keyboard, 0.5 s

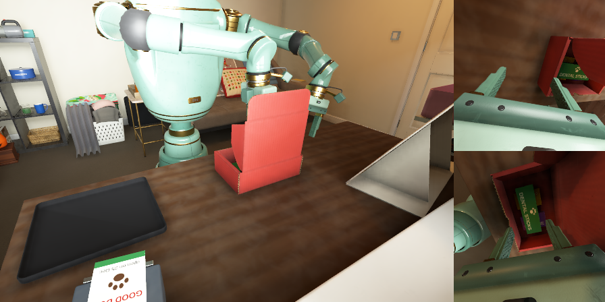R 93 246 660, 6 100 3, 47 0 -88, 61. L 261 302 748, -22 96 -20, -86 -29 -43, 86. Base. Camera 404, 0 45 89, 100 0 0

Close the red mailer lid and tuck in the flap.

R> d2 r110 s7 i5 l10 L> a23 f24 s6
